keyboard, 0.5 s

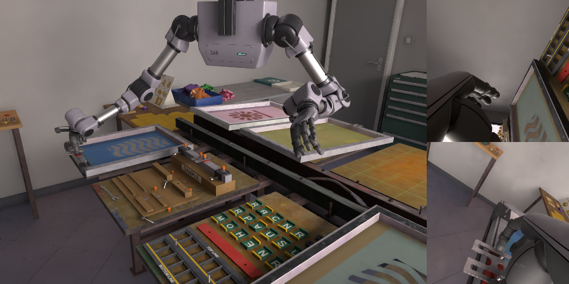R -658 623 1469, -1 100 0, -44 -1 90, 26, tips 15 19 109, 23 75 110, 5 45 63, -12 43 56, -28 40 51. L 286 386 904, 29 74 -61, 71 26 65, 96, tips 15 12 123, 26 -105 124, 5 -106 125, -16 -106 122, -40 -102 103. Base. Camera 668, 0 36 93, 100 0 0

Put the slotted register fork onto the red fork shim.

R> f10 x15
